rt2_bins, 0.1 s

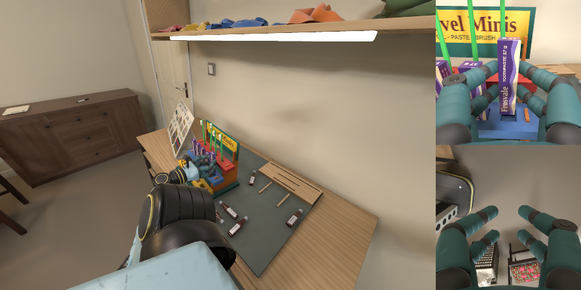R 364 -527 316, 1 -2 -100, 28 -96 2, 24, tips 19 -20 131, 19 20 131, -19 20 131, -19 -20 131. L 236 595 192, 96 26 0, 26 -96 0, 17, tips 18 16 130, 19 -17 131, -19 -17 130, -19 16 130. Base. Head 70 34. Camera 81 82 648, 28 78 -56, 94 -34 0

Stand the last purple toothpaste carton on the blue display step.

0 128 128 128 128 128 128 200 128 128 128 128 128 128 128 128 128 128 128 128 128 127 126 127 127 127 251 128 128 128 128 128 128 128 128 128 128 128 128 128 128 128 128 128
